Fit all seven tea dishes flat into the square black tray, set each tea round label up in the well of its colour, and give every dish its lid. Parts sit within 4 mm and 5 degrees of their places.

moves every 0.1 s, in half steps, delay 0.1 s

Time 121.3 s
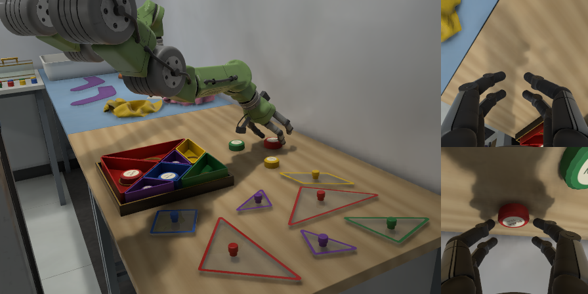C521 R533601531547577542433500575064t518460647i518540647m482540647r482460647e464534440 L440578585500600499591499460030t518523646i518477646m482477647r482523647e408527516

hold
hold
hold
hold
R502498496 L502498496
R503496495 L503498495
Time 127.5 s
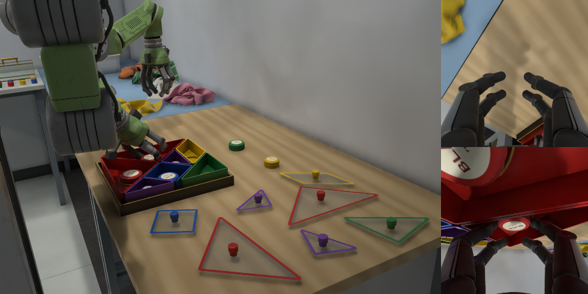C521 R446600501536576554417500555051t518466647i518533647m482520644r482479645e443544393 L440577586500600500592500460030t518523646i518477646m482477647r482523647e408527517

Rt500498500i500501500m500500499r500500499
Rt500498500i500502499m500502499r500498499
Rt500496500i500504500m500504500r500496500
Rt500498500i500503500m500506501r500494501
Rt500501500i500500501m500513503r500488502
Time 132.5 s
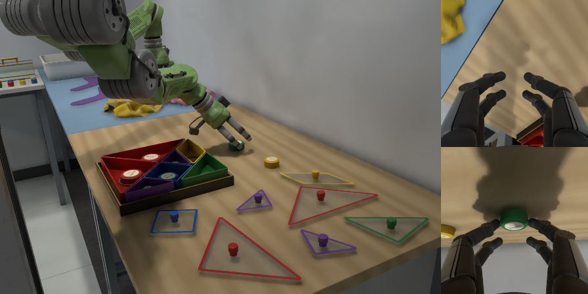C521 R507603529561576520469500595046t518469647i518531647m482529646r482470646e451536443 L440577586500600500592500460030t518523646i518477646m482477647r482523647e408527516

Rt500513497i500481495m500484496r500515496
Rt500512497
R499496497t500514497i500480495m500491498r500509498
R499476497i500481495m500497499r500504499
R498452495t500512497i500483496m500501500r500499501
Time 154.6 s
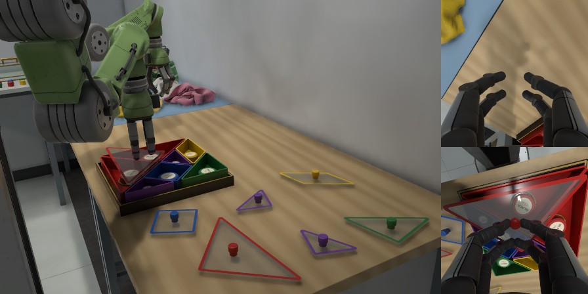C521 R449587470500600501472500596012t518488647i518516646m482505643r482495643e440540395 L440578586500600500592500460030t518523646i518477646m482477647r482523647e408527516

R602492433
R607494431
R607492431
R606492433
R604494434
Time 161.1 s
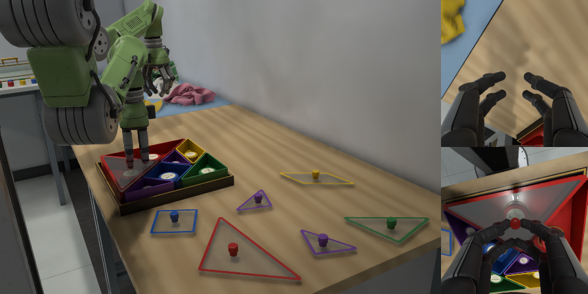C521 R441595475497600498472501596012t518488647i518516646m482505643r482495643e441543400 L440578586500600500592500460030t518523646i518477646m482477647r482523647e408527516

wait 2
Rt500514494i500480492m500489495r500511495
Rt500505498i500493498m500496498r500504498
Rt500499500i500501500m500501500r500499500
Rt500499500i500501500m500501500r500499500
Rt500498500i500501500m500502500r500498500
R499498497t500498500i500502500m500502500r500498500
R499486497t500494500i500505500m500506501r500494501
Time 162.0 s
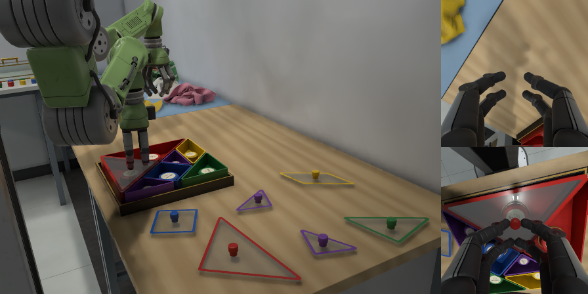C521 R441595475497600498472501596017t518485647i518518647m482508643r482492643e441543400 L440577586500600500592500460030t518523646i518477646m482477647r482523647e408527516

R501470498t500493500i500507500m500510502r500489502
R506454496500504500500i500504499m500511502r500489502
R522444493500508500500i500501500r500492502
R558452483500518500500i500499500m500505501r500495501
R600470472499526497500m500503501r500497501
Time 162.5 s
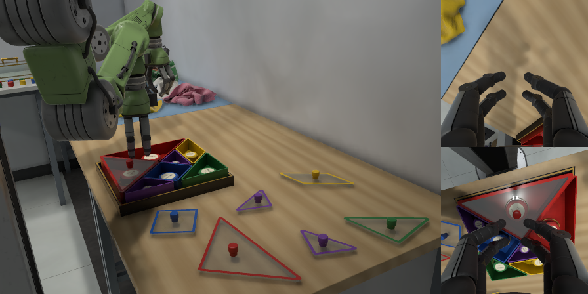C521 R445585475496600499475501597029t518478647i518523646m482519646r482480646e441541401 L440577586500600500592500460030t518523646i518477646m482477647r482523647e408527516

R624488465499532497500i500499500
R632496462499536497500
R634498463499542497500
R635500464497544496500
R633500460497546496500
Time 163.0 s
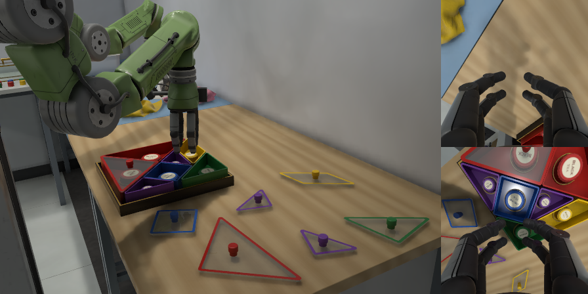C521 R477582466496600499507501600028t518478647i518522647m482521646r482478647e440540402 L440577586500600500592500460030t518523646i518477646m482477647r482523647e408527516

R632500458498548495500
R632500453498550495500
R631500446499550497500e554492530
R628500440499550497500e561490525
R625500436498552495500e565490518
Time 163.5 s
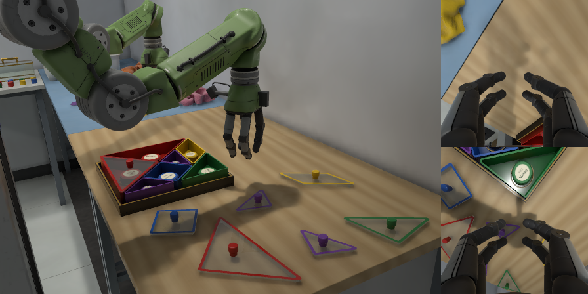C521 R511583454497600500548502588028t518478647i518522647m482521646r482478647e450539410 L440577586500600500592500460030t518523646i518477646m482477647r482523647e408527516

R621500431498552495500
R619498426500552496500
R615498420499550497500
R612498413499548497500
R609498410499548497500
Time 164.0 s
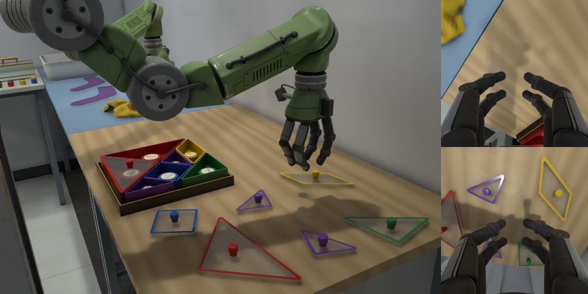C521 R541583436498600500581502558028t518478647i518522647m482521646r482478647e468536413 L440577586500600500592500460030t518523646i518477646m482477647r482523647e408527516

R607500406499546497500
R605502405499542497500
R601508408500540496500
R587532423500538496500
R564562441499532497500
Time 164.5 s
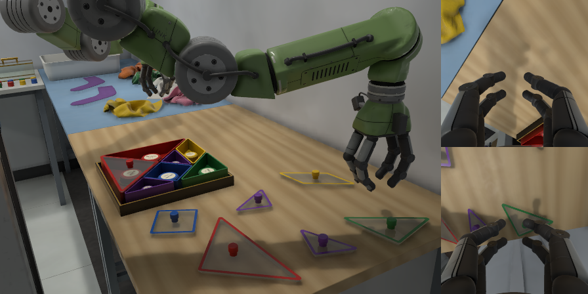C521 R568584413499600501597501523028t518478647i518522647m482521646r482478647e490528407 L440577585500600500592500460030t518523646i518477646m482477647r482523647e407527516

R534580468499522497500
R513578489500514496500
R499562502
R496542503499502497500
R496522503
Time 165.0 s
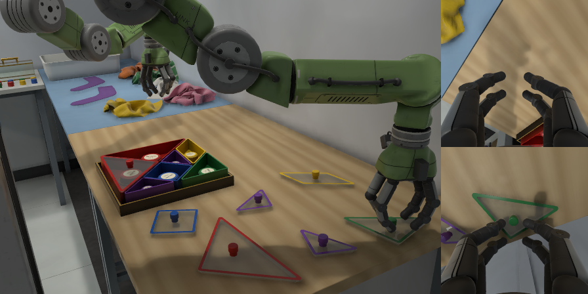C521 R575602407499600500600501509028t518478647i518522647m482521646r482478647e499524404 L440577585500600500592500460030t518523646i518477646m482477647r482523647e407527516

hold
hold
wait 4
R497498501
hold
hold
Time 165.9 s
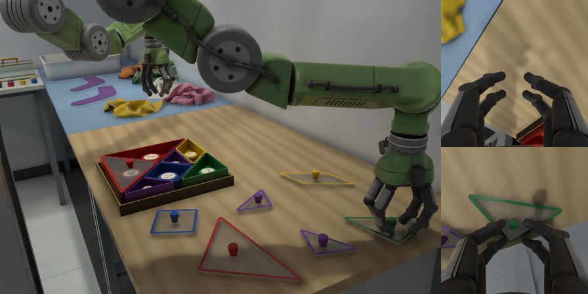C521 R575604407500600500600500509028t518478647i518522647m482521646r482478647e499524405 L440577585500600500592500460030t518523646i518477646m482477647r482523647e407527516

hold
Rt500506499i500495500m500496500r500505500
R496500498
Rt500506500i500495500m500496500r500505500
Rt500505500i500495500m500496500r500505500
Rt500505500i500495500m500496500r500505500
Rt500501500i500498500m500496500r500505500
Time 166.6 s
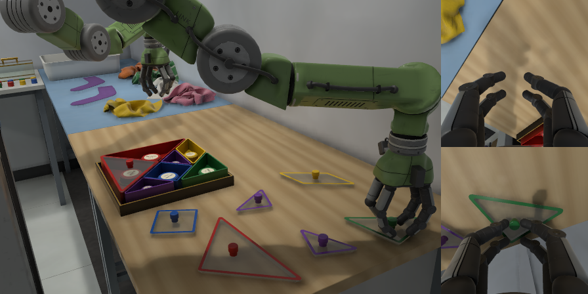C521 R574604407500600500600500509016t518485647i518517647m482517646r482484647e499524405 L440577585500600500592500460030t518523646i518477646m482477647r482523647e407527516

Ri500500499m500495500r500505500
Ri500500499r500503500
Rt500508497i500490497m500493497r500507497
R498496499t500514494i500480492m500485492r500515492
R498476499t500518492i500473488m500480489r500521488
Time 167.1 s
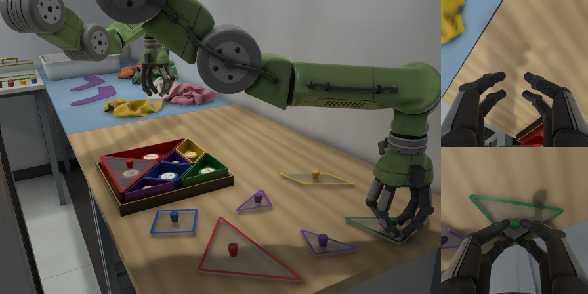C521 R574604407500600500600500509015t518486647i518517647m482510646r482491646e499524405 L440577585500600500592500460030t518523646i518477646m482477647r482523647e407527516

R497450501
R486424509500492500500r500516491
R469414520500480500500t500518492
R436434546500468500500
R406466569500460500500
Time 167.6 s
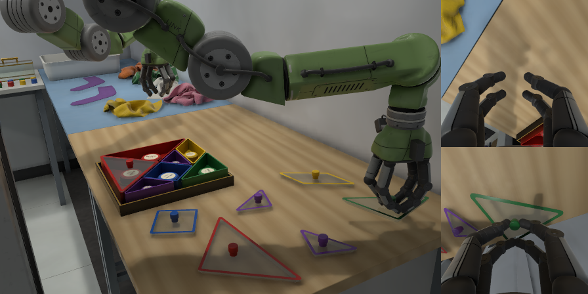C521 R572591409500600500599499515012t518487646i518515646m482506643r482495643e494527405 L440577585500600500592500460030t518523646i518477646m482477647r482523647e407527516

R387490584499452502500
R385496587499448502500
R386500586501444503500
R385502585501442503500
R385502585501442503500
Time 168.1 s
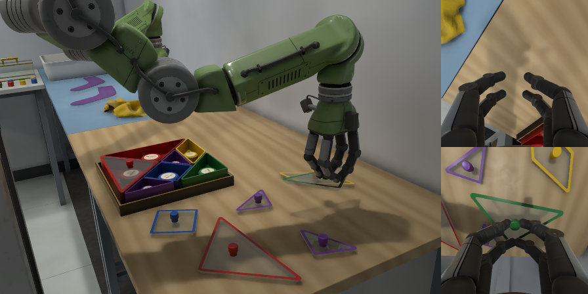C521 R546586429501600500584499554011t518487646i518515646m482506643r482495643e471537410 L440577586500600500592500460030t518523646i518477646m482477647r482523647e408527516

R385502585501442503500
R387500584501442503500
R386500586501444503500
R385500585501446503500
R387502584502450501500
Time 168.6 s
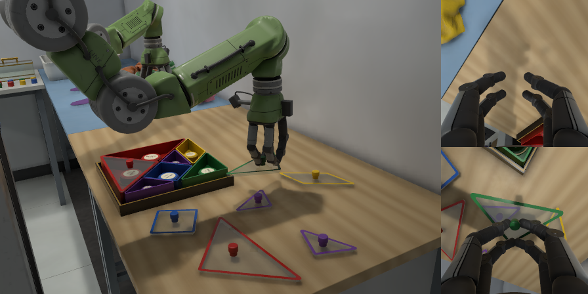C521 R517586451501600500547500588011t518487646i518515646m482506643r482495643e453541411 L440577586500600500592500460030t518523646i518477646m482477647r482523647e408527516

R395504577502458501500
R407508567501468503500
R430514549501478503500
R454516533
R477512515502496501500
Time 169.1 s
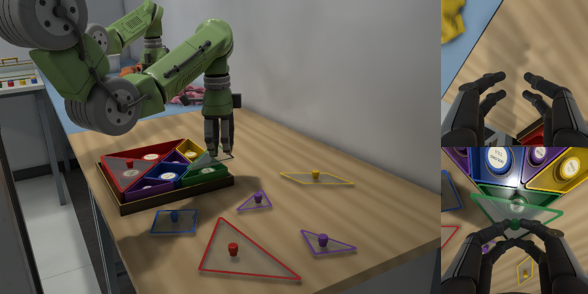C521 R493588470501600500516500599011t518487646i518515646m482506643r482495643e446542410 L440577586500600500592500460030t518523646i518477646m482477647r482523647e408527516

hold
hold
R499500497
hold
hold
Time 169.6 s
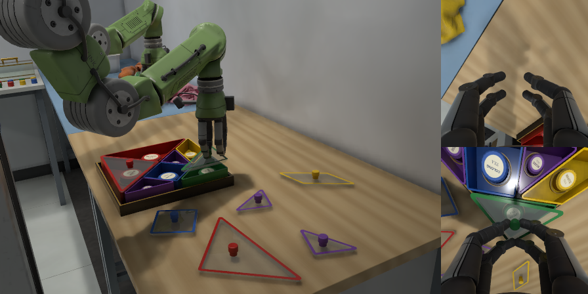C521 R490590472500600500514500599011t518487646i518515646m482506643r482495643e446542410 L440577586500600500592500460030t518523646i518477646m482477647r482523647e408527516

hold
hold
hold
R500500496
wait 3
R497510496498496504500
R496522495497492505500
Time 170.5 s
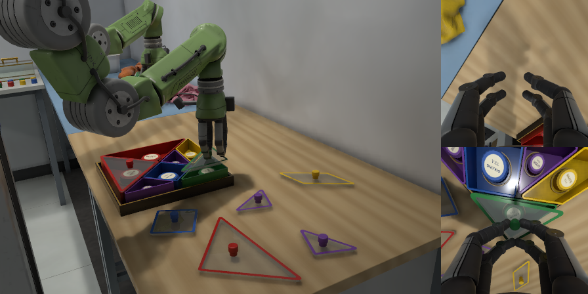C521 R490590472500600500514500599011t518487646i518515646m482506643r482495643e446542410 L440577586500600500592500460030t518523646i518477646m482477647r482523647e408527516

R497524496498492504500
R499518497
R498510499
hold
hold
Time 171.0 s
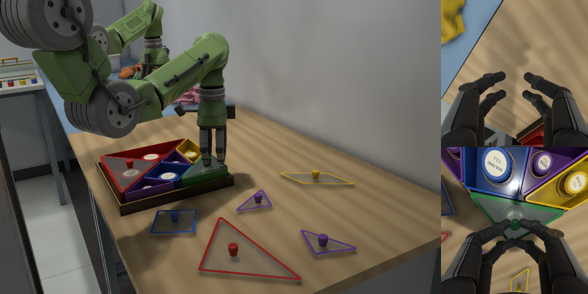C521 R489595472498600499510501599011t518487647i518515646m482506643r482495643e446543410 L440577586500600500592500460030t518523646i518477646m482477647r482523647e408527516

hold
Rt500513494i500481492m500488494r500512494
R499500497t500505498i500493498m500496498r500504498
Rt500499500i500501500m500501500r500499500
Rt500499500i500501500m500501500r500499500
Rt500499500i500502500m500502500r500499500
R499498497t500498500i500502500m500502500r500498500
R499486497t500494500i500505500m500506501r500492501
R499472497t500493500i500507500m500510502r500488502
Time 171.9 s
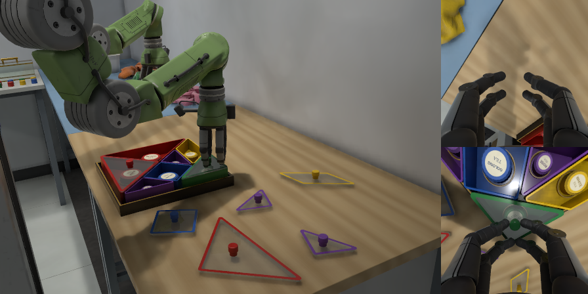C521 R489594472498600499510501599018t518484647i518518647m482509644r482492644e446543410 L440577586500600500592500460030t518523646i518477646m482477647r482523647e408527516

R502454501500502500500i500504500m500510502r500489502
R511442505500506500500i500501500m500508502r500492502
R535454511500512500500r500495501
R562472507500518500500m500503501
R578488466500524500500
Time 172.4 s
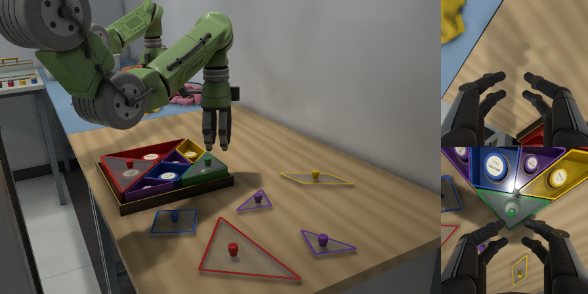C521 R494584473498600499516501599029t518478647i518522647m482521646r482479646e449540413 L440577586500600500592500460030t518523646i518477646m482477647r482523647e408527516

R578496419498528499500
R569500387499530497500
R565498378499532497500
R563498377499534497500
R562498379499534497500
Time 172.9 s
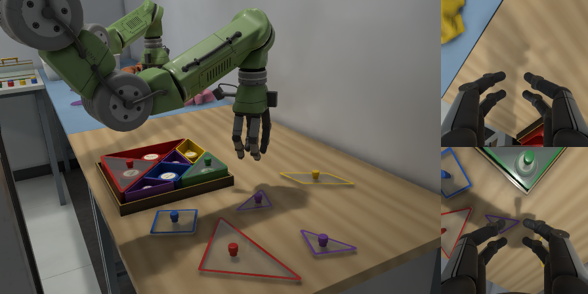C521 R513583451498600500541501591029t518478647i518522647m482522647r482478646e452540411 L440577585500600500592500460030t518523646i518477646m482477647r482523647e408527516

R561500381499534497500e509492482 Le502502501
R559502380498536499500
R559502380498536499500
R560502378499534497500
R560502378497530496500
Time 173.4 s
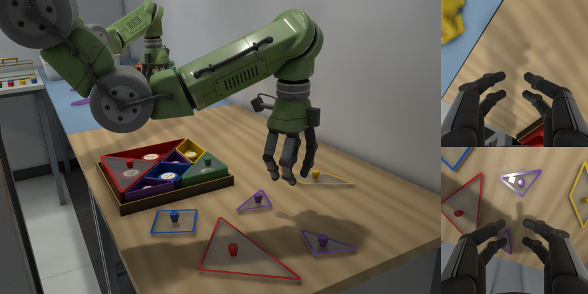C521 R529583420498600501567501574029t518478647i518522647m482522647r482478646e456538406 L440578586500600500592500460030t518523646i518477646m482477647r482523647e408527516

R557510381497530496500
R547538405498526499500
R532568433498522499500
R516582465498516499500
R504576488499510497500
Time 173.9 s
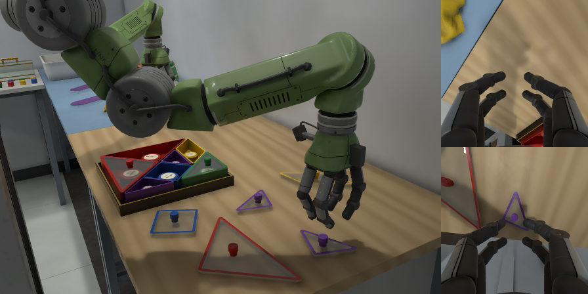C521 R541593396499600500582501557029t518478647i518522647m482522647r482478646e465539401 L440577585500600500592500460030t518523646i518477646m482477647r482523647e408527516

R498558499
R497540501
R497520501
hold
hold
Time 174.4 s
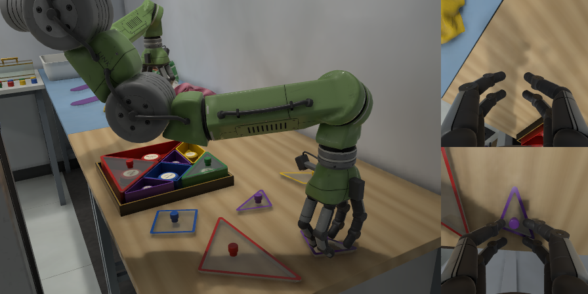C521 R541604396500600500584500554029t518478647i518522647m482522647r482478646e465541401 L440577585500600500592500460030t518523646i518477646m482477647r482523647e408527516

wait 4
R497498501
hold
hold
hold
R499500497t500506500i500495500m500495500r500505500
R499502497
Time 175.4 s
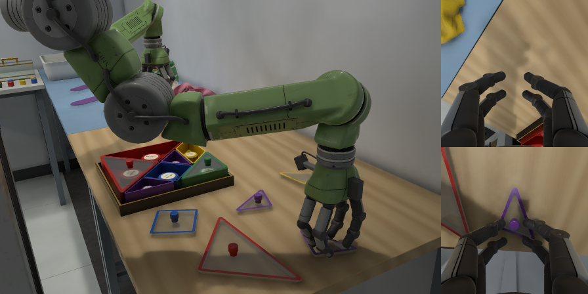C521 R541604396500600500584500554028t518478647i518522647m482522647r482478646e464541401 L440577585500600500592500460030t518523646i518477646m482477647r482523647e408527516

R498502499t500506500i500495500m500495500
Rt500506500i500495500m500495500r500505500
Rt500506500i500495500m500495500r500505500
Rt500501500i500499500m500495500r500505500
Rt500502499i500498499m500498500r500502500
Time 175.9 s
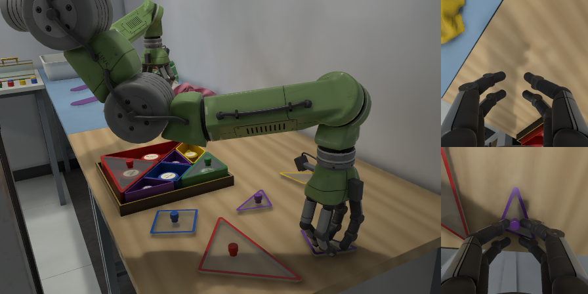C521 R541604396500600500584500554015t518486648i518517647m482514647r482486647e464541401 L440577585500600500592500460030t518523646i518477646m482477647r482523647e408527516

Rt500508496i500488495m500492496r500508496
Rt500515493i500479491m500484492r500516492
R498496499t500519491i500473487m500479488r500521488
R498476499i500474488m500484492r500516492
R498452499498496499500
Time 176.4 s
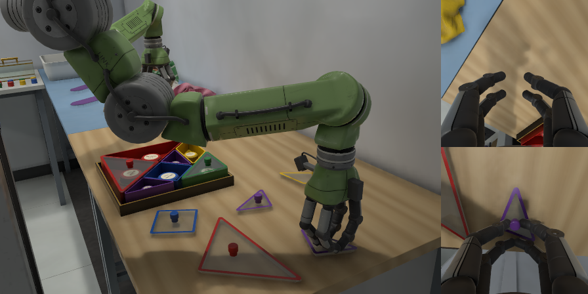C521 R541604396500600500584500554012t518488646i518515646m482505643r482495643e464541401 L440577585500600500592500460030t518523646i518477646m482477647r482523647e408527516

R500418500500480500500t500517492
R496400507500458500500
R488410545500434500500
R475438588500416500500
R468468614499406502500
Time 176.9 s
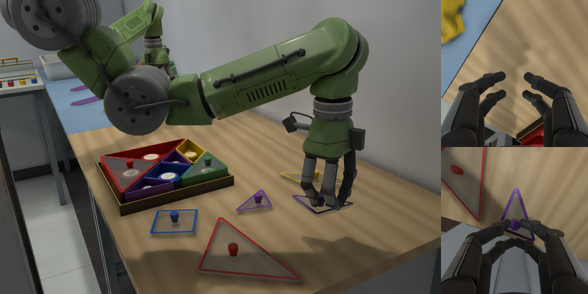C521 R540584402501600500560500580011t518488646i518515646m482505643r482495643e464538402 L440577585500600500592500460030t518523646i518477646m482477647r482523647e408527516

R466488620501404503500
R463498616501404503500
R460500610502402501500
R453500600502402501500
R446500592502402501500
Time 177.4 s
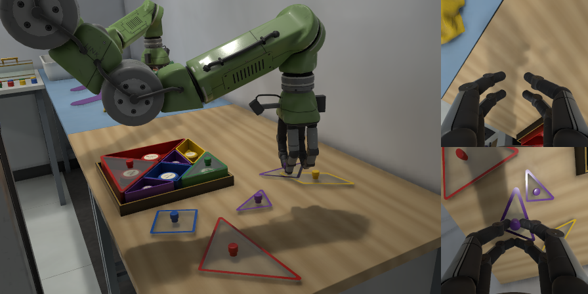C521 R530581432500600499478501598011t518488646i518515646m482505643r482495643e459536408 L440577586500600500592500460030t518523646i518477646m482477647r482523647e408527516

R437500583502404501500
R429500576502404501500
R421500567502402501500
R416498558502404501500
R410498548502404501500
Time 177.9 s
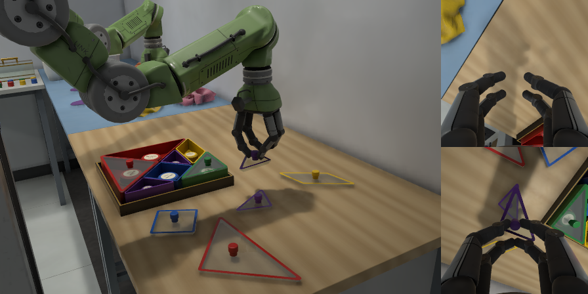C521 R513582452501600499411501546011t518488646i518515646m482505643r482495643e451536410 L440577586500600500592500460030t518523646i518477646m482477647r482523647e408527516

R407500542501404503500
R403500536501402503500
R401500530501404503500
R397500526502404501500
R392500523502404501500
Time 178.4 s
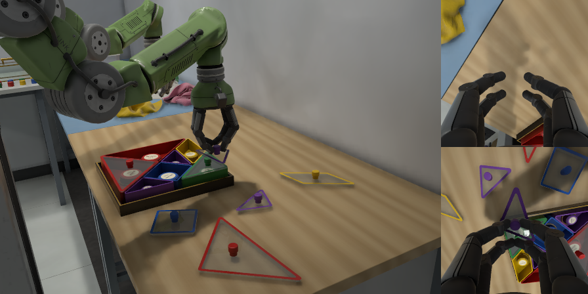C521 R488582463501600499407500462011t518488646i518515646m482505643r482495643e442534404 L440577586500600500592500460030t518523646i518477646m482477647r482523647e408527516

R386500516499404502500
R383500505499404502500
R381500477501404503500
R386502451501408503500
R406512429501418503500
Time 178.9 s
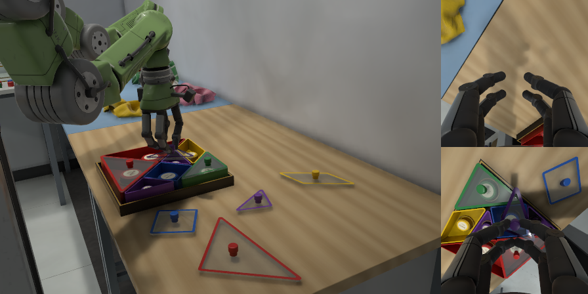C521 R459582463501600500469500405011t518488646i518515646m482505643r482495643e437532392 L440578586500600500592500460030t518523646i518477646m482477647r482523647e408527516

R428526425501432503500e504492412
R461538449501458503500e504506444 Le500504500
R486542479499480502500
R499528497499492502500
hold
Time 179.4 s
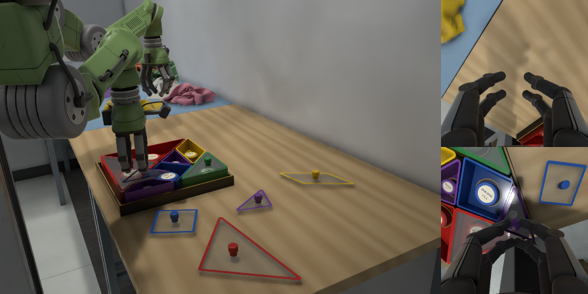C521 R446589451501600500511500401011t518488646i518515646m482505643r482495643e438531375 L440577585500600500592500460030t518523646i518477646m482477647r482523647e408528517

hold
hold
R499500497
hold
hold
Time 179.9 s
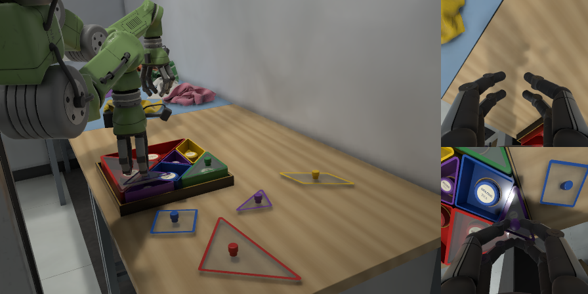C521 R446590452500600500512500401011t518488646i518515646m482505643r482495643e438531375 L440577586500600500592500460030t518523646i518477646m482477647r482523647e408527517

hold
R500510500501500498500
R502520501502500496500
R502524501
R500518500
R498510499
